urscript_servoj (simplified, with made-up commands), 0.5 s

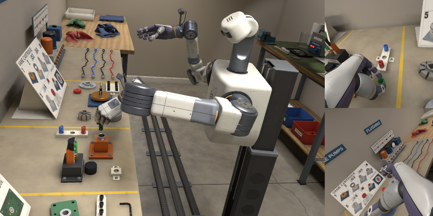R joints 16 64 42 141 -119 91 -73, 428 -377 367, 79 49 -35, 54 -84 5, 96, tips 15 -12 123, 21 106 124, 4 106 125, -13 107 122, -28 104 102. L joints 99 10 -107 103 54 -89 148, 567 -32 62, 29 -27 -92, -73 -68 -3, 5, tips 15 -32 124, 16 -60 125, 7 -44 71, -10 -40 62, -21 -39 56. Torso joints 633. Base. Camera 362 1142 724, -4 -90 -44, -99 -1 11
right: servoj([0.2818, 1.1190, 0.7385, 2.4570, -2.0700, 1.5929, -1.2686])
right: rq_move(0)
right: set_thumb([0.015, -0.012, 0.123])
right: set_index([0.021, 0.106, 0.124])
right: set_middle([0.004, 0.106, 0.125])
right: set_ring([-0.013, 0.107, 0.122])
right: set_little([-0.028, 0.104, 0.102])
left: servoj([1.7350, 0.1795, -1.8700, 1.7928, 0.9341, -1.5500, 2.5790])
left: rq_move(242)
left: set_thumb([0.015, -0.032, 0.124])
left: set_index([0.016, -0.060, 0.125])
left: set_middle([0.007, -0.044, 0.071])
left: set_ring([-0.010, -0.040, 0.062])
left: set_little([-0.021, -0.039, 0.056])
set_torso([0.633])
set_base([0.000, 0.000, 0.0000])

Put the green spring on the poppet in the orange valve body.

right: servoj([0.2808, 1.1173, 0.7389, 2.4576, -2.0710, 1.5930, -1.2695])
left: servoj([1.8870, 0.4665, -1.8256, 2.0588, 1.0235, -1.5769, 2.5018])
left: rq_move(255)
left: set_thumb([0.016, -0.044, 0.120])
left: set_index([0.017, -0.050, 0.122])
left: set_middle([0.007, -0.044, 0.066])
left: set_ring([-0.010, -0.040, 0.058])
left: set_little([-0.021, -0.040, 0.053])
